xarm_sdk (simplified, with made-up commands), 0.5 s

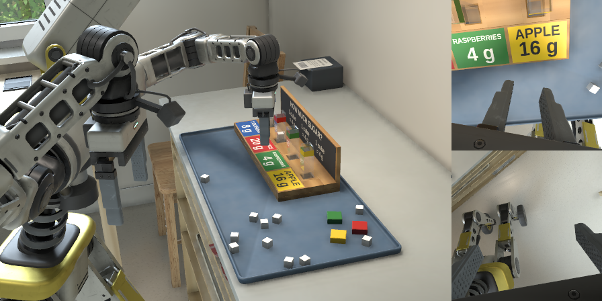R 261 -292 1178, 0 0 -100, 0 -100 0, 110. L 388 292 992, 0 0 -100, 6 -100 0, 32. Base. Camera 548 -1032 1624, -17 88 -45, 99 16 -6
right.set_servo_cartesian([260.5, -292.2, 1177.5, 180.0, 0.0, 0.0])
right.set_gripper_position(850)
left.set_servo_cartesian([387.9, 292.0, 991.8, -179.7, 0.2, 3.5])
left.set_gripper_position(248)
base.move(0.0, 0.0, 0.0)

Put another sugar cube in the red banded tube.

right.set_servo_cartesian([260.4, -292.2, 1177.4, 180.0, 0.0, 0.0])
left.set_servo_cartesian([377.9, 172.3, 967.8, -180.4, 0.1, -10.2])
base.move(0.1, 0.1, 0.0)
